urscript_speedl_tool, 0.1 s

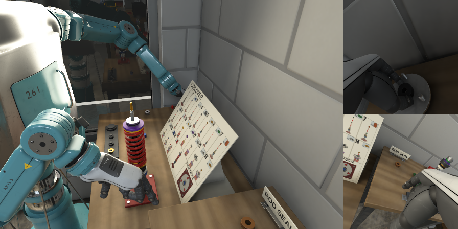R -95 409 328, 2 99 14, 99 0 -16, 72, tips 15 -12 123, 16 105 124, 6 44 74. L 88 596 1035, 11 99 -13, -77 0 -64, 14, tips 15 -26 124, 15 -66 125, 7 -44 65. Base. Camera 1329, 0 51 86, 100 0 0

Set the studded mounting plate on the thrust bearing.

speedl(in_tool([0.000, 0.000, 0.000, 0.00, 0.00, 0.00]), a=5) # right
rq_move(65) # right
set_thumb([0.000, 0.000, 0.000]) # right
set_index([0.000, 0.000, 0.000]) # right
set_middle([0.000, 0.000, 0.000]) # right
speedl(in_tool([0.060, 0.036, -0.176, 0.01, 0.00, 0.08]), a=5) # left
rq_move(255) # left
set_thumb([0.000, 0.000, 0.000]) # left
set_index([0.000, 0.000, 0.000]) # left
set_middle([0.000, 0.000, 0.000]) # left
set_base([0.000, 0.000, 0.00])
